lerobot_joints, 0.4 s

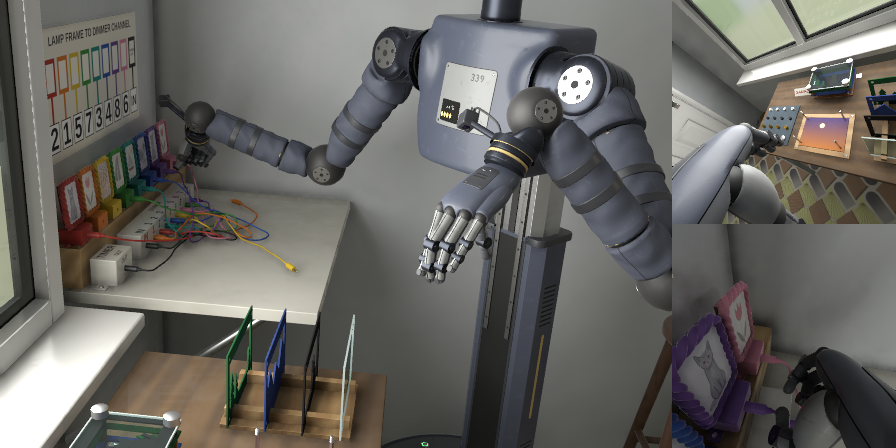R joints 7 31 44 84 -24 -90 103, 308 -764 109, 28 -39 -88, -81 -59 0, 7, tips 17 31 106, 18 64 107, 6 44 73, -10 41 62, -22 40 56. L joints 17 45 2 139 45 -107 33, 423 291 260, 0 0 -100, -100 0 0, 96, tips 15 12 123, 21 -106 124, 4 -106 125, -13 -107 122, -28 -104 102. Torso joints 754. Base. Camera 1150 934 646, -59 -74 -34, -79 61 5
{"right_j1.pos": 7.2, "right_j2.pos": 31.0, "right_j3.pos": 43.8, "right_j4.pos": 83.7, "right_j5.pos": -24.1, "right_j6.pos": -89.7, "right_j7.pos": 102.6, "right_grip.pos": 8, "right_thumb_x.pos": 17.1, "right_thumb_y.pos": 31.4, "right_thumb_z.pos": 106.0, "right_index_x.pos": 17.9, "right_index_y.pos": 63.7, "right_index_z.pos": 107.5, "right_middle_x.pos": 6.3, "right_middle_y.pos": 44.0, "right_middle_z.pos": 72.5, "right_ring_x.pos": -9.8, "right_ring_y.pos": 40.8, "right_ring_z.pos": 62.4, "right_little_x.pos": -22.0, "right_little_y.pos": 39.6, "right_little_z.pos": 55.7, "left_j1.pos": 17.1, "left_j2.pos": 44.6, "left_j3.pos": 1.7, "left_j4.pos": 139.2, "left_j5.pos": 44.6, "left_j6.pos": -107.2, "left_j7.pos": 32.9, "left_grip.pos": 100, "left_thumb_x.pos": 15.1, "left_thumb_y.pos": 12.0, "left_thumb_z.pos": 123.1, "left_index_x.pos": 21.1, "left_index_y.pos": -105.7, "left_index_z.pos": 124.2, "left_middle_x.pos": 4.0, "left_middle_y.pos": -106.2, "left_middle_z.pos": 125.3, "left_ring_x.pos": -12.5, "left_ring_y.pos": -106.9, "left_ring_z.pos": 121.5, "left_little_x.pos": -28.1, "left_little_y.pos": -104.4, "left_little_z.pos": 102.2, "t1.pos": 753.8, "forward.pos": 0.0, "left.pos": 0.0, "turn_left.pos": 0.0}

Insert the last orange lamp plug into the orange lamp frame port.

{"right_j1.pos": 0.4, "right_j2.pos": 23.5, "right_j3.pos": 50.7, "right_j4.pos": 94.2, "right_j5.pos": -30.5, "right_j6.pos": -98.8, "right_j7.pos": 111.1, "right_grip.pos": 8, "right_thumb_x.pos": 17.3, "right_thumb_y.pos": 31.3, "right_thumb_z.pos": 106.0, "right_index_x.pos": 17.9, "right_index_y.pos": 62.7, "right_index_z.pos": 107.5, "right_middle_x.pos": 6.3, "right_middle_y.pos": 44.0, "right_middle_z.pos": 74.5, "right_ring_x.pos": -9.8, "right_ring_y.pos": 40.8, "right_ring_z.pos": 65.8, "right_little_x.pos": -21.1, "right_little_y.pos": 39.8, "right_little_z.pos": 58.6, "left_j1.pos": 17.2, "left_j2.pos": 44.7, "left_j3.pos": 1.7, "left_j4.pos": 139.1, "left_j5.pos": 44.7, "left_j6.pos": -107.3, "left_j7.pos": 32.9, "left_grip.pos": 100, "left_thumb_x.pos": 15.1, "left_thumb_y.pos": 12.0, "left_thumb_z.pos": 123.1, "left_index_x.pos": 21.1, "left_index_y.pos": -105.7, "left_index_z.pos": 124.2, "left_middle_x.pos": 4.0, "left_middle_y.pos": -106.2, "left_middle_z.pos": 125.3, "left_ring_x.pos": -12.5, "left_ring_y.pos": -106.9, "left_ring_z.pos": 121.5, "left_little_x.pos": -28.1, "left_little_y.pos": -104.4, "left_little_z.pos": 102.2, "t1.pos": 753.6, "forward.pos": 0.1, "left.pos": 0.0, "turn_left.pos": 0.0}
